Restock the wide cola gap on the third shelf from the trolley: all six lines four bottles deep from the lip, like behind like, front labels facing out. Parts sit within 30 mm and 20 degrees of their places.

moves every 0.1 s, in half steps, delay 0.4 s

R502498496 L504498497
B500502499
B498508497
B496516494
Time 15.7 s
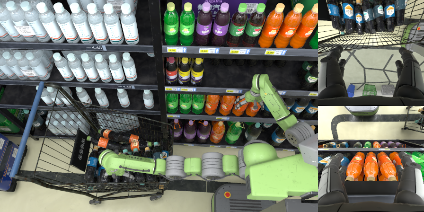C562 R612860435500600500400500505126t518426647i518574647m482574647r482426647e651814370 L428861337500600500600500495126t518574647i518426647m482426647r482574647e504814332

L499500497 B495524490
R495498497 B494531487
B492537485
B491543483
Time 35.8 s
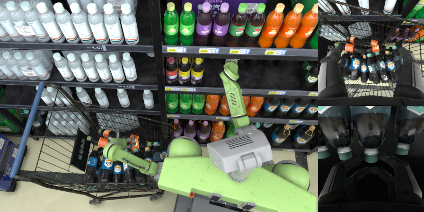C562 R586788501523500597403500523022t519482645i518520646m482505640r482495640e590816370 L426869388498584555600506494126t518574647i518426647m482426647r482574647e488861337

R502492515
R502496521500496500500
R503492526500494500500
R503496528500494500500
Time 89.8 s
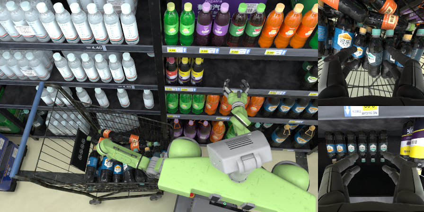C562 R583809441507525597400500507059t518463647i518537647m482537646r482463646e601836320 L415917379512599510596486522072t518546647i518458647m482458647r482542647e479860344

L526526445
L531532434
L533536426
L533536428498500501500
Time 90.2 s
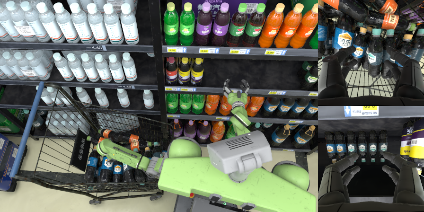C562 R583809441507525597400500508059t518463647i518537647m482537646r482463646e601836320 L415918378512599510596486523072t518544647i518456647m482456647r482544647e479860344

L528540444
L520544464
L513544485
L509538496
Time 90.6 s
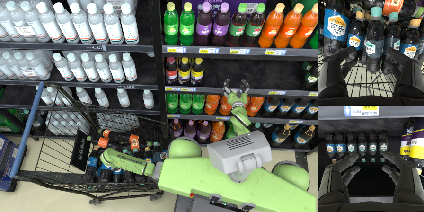C562 R583809441507525597400500508059t518463647i518537647m482537646r482463646e601836320 L421924365512599510596486523072t518544647i518456647m482456647r482544647e487864338

L504522501
hold
L504500499500498500500r500504500
Lr500505500
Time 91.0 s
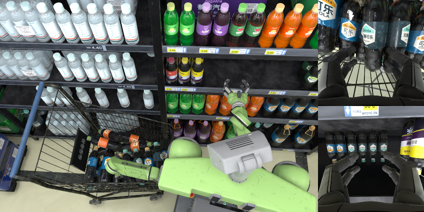C562 R583809441507525597400500507059t518463647i518537647m482537646r482463646e601836320 L425934357512599509596486523072t518544647i518456647m482456647r482544647e493866335

Lr500506500
L502500499r500507500
Lr500508501
L504504501
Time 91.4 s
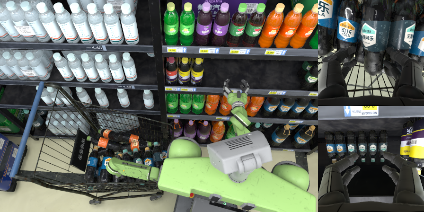C562 R582809441507525597400500507059t518463647i518537647m482537646r482463646e601836320 L425936357512599509596486523071t518544647i518456647m482456647r482540646e493866335

L506508502r500509500
L506510502r500509500
L506512502502500501500r500510500
L506514502r500510500
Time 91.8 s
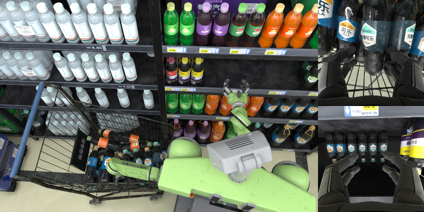C562 R583809441507525597400500507059t518463647i518537647m482537646r482463646e601836320 L425937357512599509596486524071t518544647i518456647m482456647r482541647e493866335

L503514503r500510500
L501516502r500510501
L499516502r500509501
L499518502499498502500t500497500i500504500m500504500r500498501
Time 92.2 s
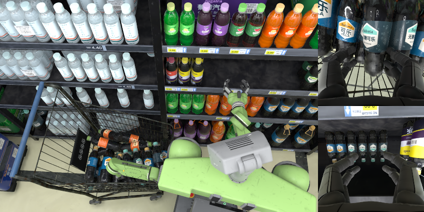C562 R583809440507525597400500507059t518463647i518537647m482537646r482463646e601836320 L425938357512599509596486523072t518544647i518456647m482456647r482541646e492865335

L499520502t500492500i500510499m500510499r500488500
L499520502
L498520501t500491500r500487500
L495522503t500492500i500503500m500503500r500488500
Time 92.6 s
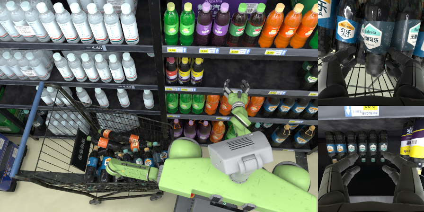C562 R583809440507525597400500507059t518463647i518537647m482537646r482463646e601836320 L425939357513599509596485522076t518548647i518456647m482456647r482547646e490865336

L497524503t500491500i500503500m500503500r500487500
L498524501i500501500m500501500r500488500
Lt500496500i500498500m500498500r500494500
Lt500497501i500495501m500496501r500496501
